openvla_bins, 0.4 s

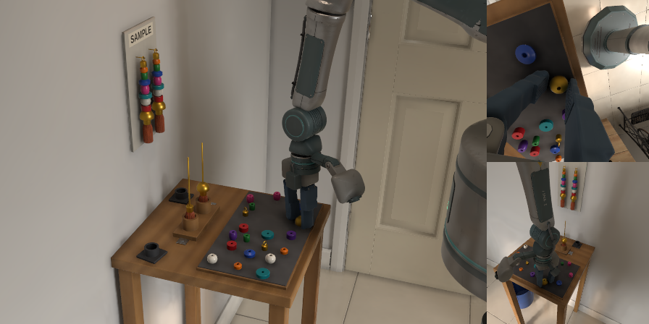R 147 141 1461, 5 93 37, 59 27 -76, 34. Base. Camera 1609, 1 -89 -45

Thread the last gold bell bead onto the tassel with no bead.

128 128 128 127 128 128 70 128 128 128
